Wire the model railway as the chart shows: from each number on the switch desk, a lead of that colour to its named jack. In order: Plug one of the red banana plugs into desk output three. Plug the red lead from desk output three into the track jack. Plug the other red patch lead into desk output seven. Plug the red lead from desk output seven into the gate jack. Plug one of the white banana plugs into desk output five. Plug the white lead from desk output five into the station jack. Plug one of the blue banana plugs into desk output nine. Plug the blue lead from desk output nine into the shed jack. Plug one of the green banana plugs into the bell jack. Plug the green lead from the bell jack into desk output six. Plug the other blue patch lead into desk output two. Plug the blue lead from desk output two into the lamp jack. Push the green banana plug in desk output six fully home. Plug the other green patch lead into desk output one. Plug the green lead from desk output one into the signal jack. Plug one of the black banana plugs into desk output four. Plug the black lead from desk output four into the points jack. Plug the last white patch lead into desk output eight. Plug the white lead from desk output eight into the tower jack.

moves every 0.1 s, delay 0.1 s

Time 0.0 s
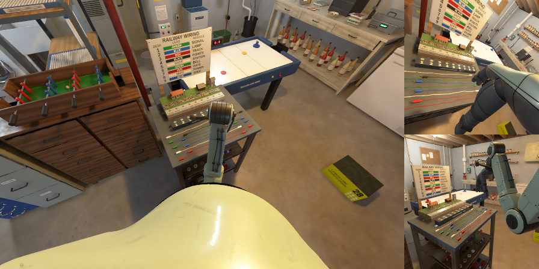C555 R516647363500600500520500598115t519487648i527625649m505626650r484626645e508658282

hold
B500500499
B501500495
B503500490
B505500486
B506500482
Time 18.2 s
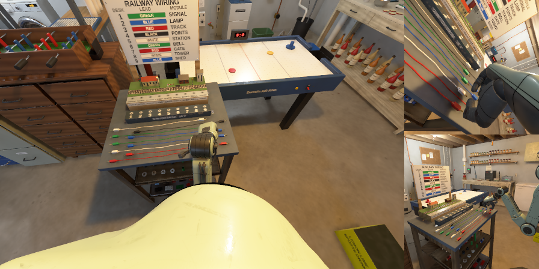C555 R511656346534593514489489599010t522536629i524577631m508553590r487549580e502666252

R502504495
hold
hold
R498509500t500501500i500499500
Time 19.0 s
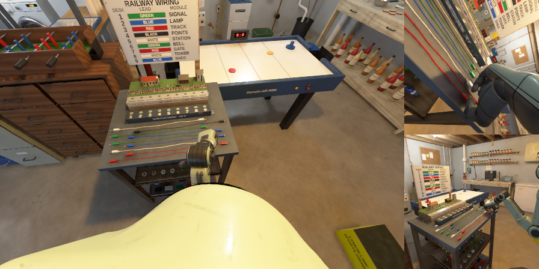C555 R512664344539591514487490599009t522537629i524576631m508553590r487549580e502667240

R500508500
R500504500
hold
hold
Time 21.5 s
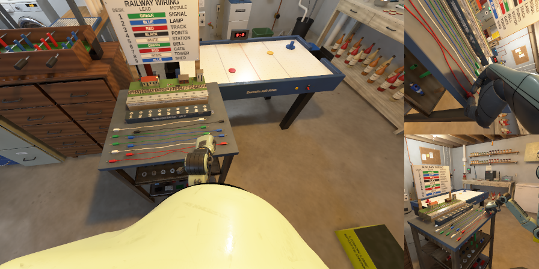C555 R510667339539591515487490599002t522540628i525569631m508552583r487549574e503666232

Rt500494501i499507499m500500502r500500502
Rt500496500i499506500m500500503r500500504
Rt500499500m500500505r500500504
R500501499500500499500m500500504r500500503
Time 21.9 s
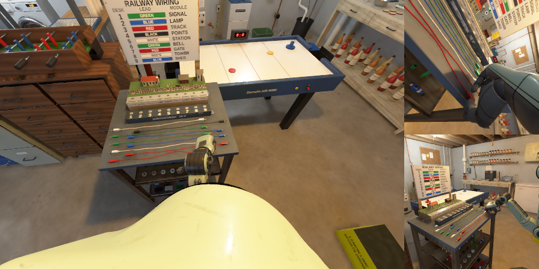C555 R510667339539591515487490599010t522535629i524576630m508552585r487549577e503666232

R499501500500500493500r500500502
R499502500499501486500m500501502
R498502500499501483500
R498502500499501483500
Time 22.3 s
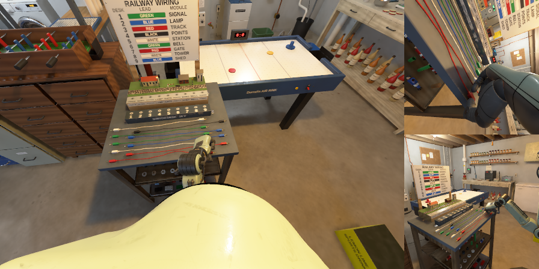C555 R510667339552585513486493599009t522536628i523576631m508552589r487549579e504666232

R499502500499501484500
R499502500499500484500
R499502500499500484500
R499502500499501485500
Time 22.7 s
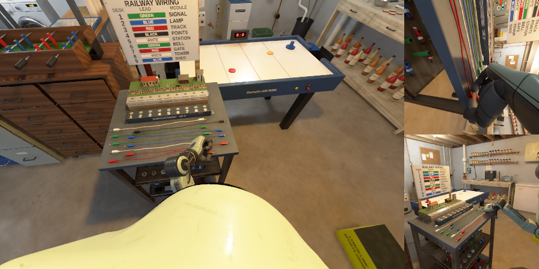C555 R510667339572569512486497599009t522536628i523576630m508553589r487549579e506666233

R500501500499501490500i500501500
R500501500
hold
Rt500501500i500499500
Rt500505500i500496500
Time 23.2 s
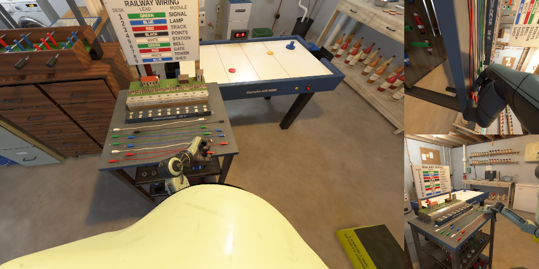C555 R510667339579560511487500599010t522536628i523577630m508553589r487549579e506666234

hold
Rt500499500i500495500
Ri500495500
hold
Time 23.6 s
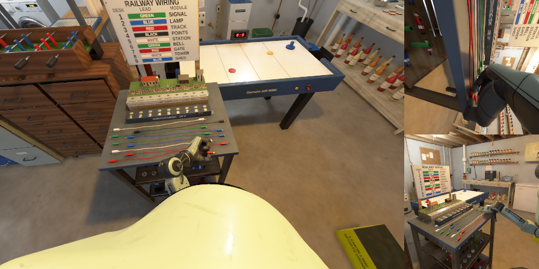C555 R510667339579560511487500599007t522537629i524573630m508553589r487549579e506666234

Ri500495500
Ri500495500
Ri501495500
Ri501495500
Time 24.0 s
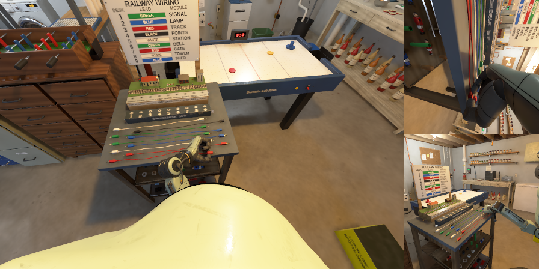C555 R510666339579560511487500599006t522535629i524569631m508553589r487549579e506666235

Ri501495500
Rt501504499i501496498
Rt501513495i502489493m500500497r500500498
Rt502520491i503483489m500499496r500500496
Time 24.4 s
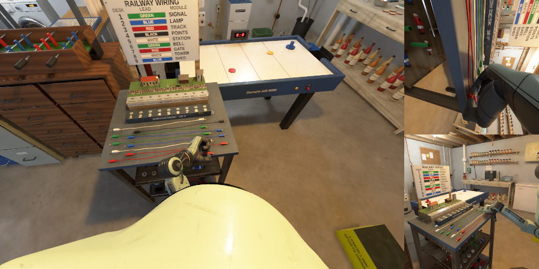C555 R510666339579560511487500599003t522537628i525565630m508553589r487549579e506666235

Rt503520490i504482488m500500496
Rt503520490i504481488m500500496r500500497
Rt503520490i504480488m500500496r500500497
Rm500500496r500500497
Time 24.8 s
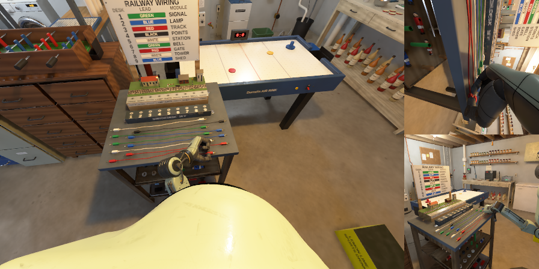C555 R510666339579560511487500599001t522539628i525565630m508553584r487549575e506666235

Rm500500496r500500497
R501501500499500501500t504521489m500500496r500501497
R499497502498499508500
R495493506497499515500i504480486m500501497r499501497
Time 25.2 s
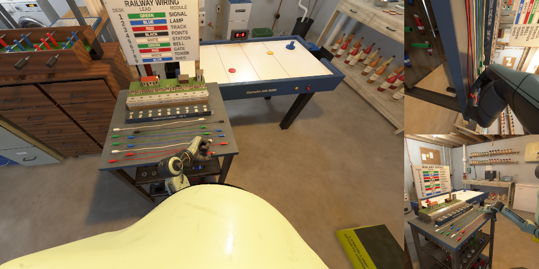C555 R510666339578562510487500599000t521539629i525565631m508553578r487549570e506666235

R486488513497499518500
R477485519497499518500
R470485525497499518500r500502499
R465485528497499518500
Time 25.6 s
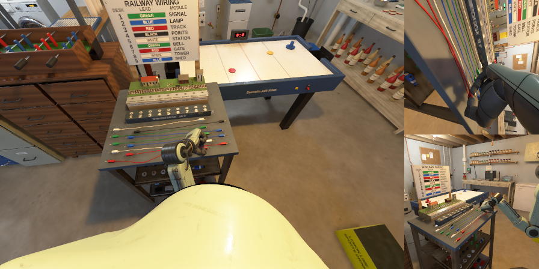C555 R501662346558581508485501599001t521539629i526564631m508554576r486550568e500667246

R464485529496499518500
R464487530496499519500
R464488530497499519500
R463488530497499519500
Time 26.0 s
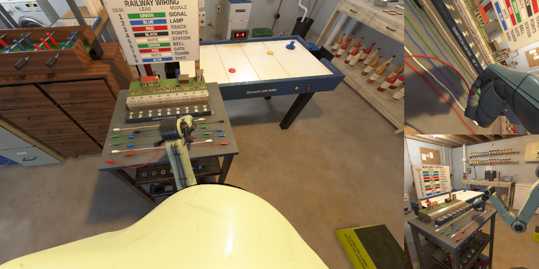C555 R486657357537593504483502599001t521539629i526564631m508554576r486552567e493663269

R463489530497499519500
R463490530497499519500
R463491530498499519500
R463492530498499519500
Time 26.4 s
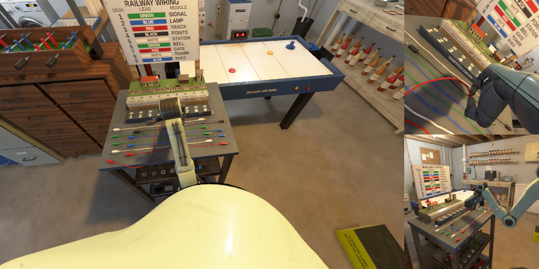C555 R466652372506600499481502598001t521539629i526564631m508554576r486552567e490656285

R463493530498499519500
R462494531498499519500
R462495531497499519500
R462496530497499519500
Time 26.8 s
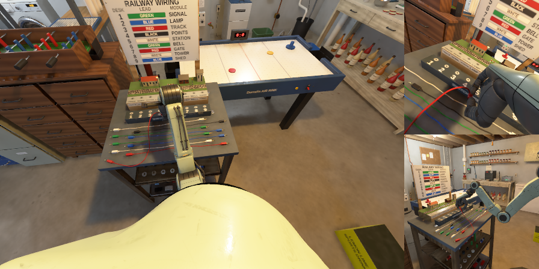C555 R448648385479598494478501598001t521539629i526564631m508554576r486552567e488650296

R462499530498500519500
R465502528498500519500
R473506522498500520500
R482510515498500518500
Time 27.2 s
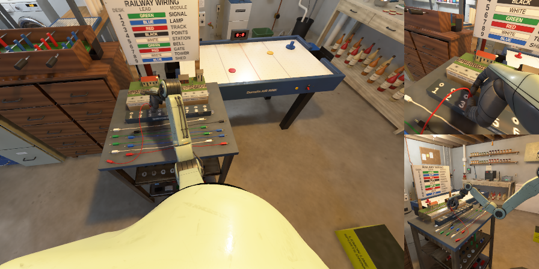C555 R431647398453587488476500597001t521539629i526564631m508554576r486552567e486644304

R492508508499501512500
hold
Rt505519490i503482488m500501499
Rt504515493i502486491m500501498r500500499
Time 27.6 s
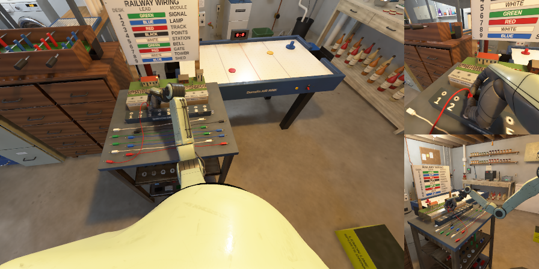C555 R427649401441580487476499597001t521539629i526564631m508554576r486552567e488644305

Rt504511495i502490494r500501498
R500501500t503510495i501491494r500500499
Rt503510496m500500501
R499501500r500500501
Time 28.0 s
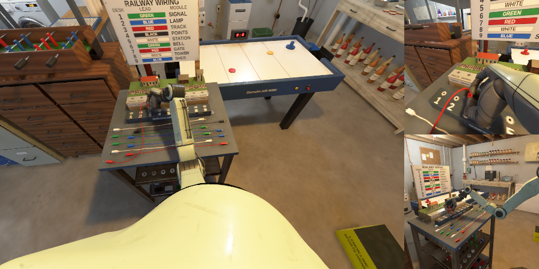C555 R427649401441580487477499597002t522539629i526564631m508555574r486552566e488645304

hold
R500501500
hold
hold
